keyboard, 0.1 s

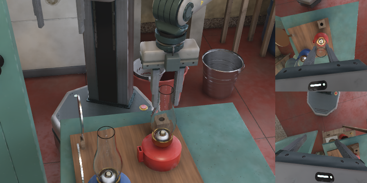R -238 569 1041, 0 100 0, 97 0 -24, 128. L 79 595 706, 0 100 0, 99 0 14, 42. Camera 1604, 1 63 78, 100 -2 0

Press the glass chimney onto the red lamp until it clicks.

L> f2 x10
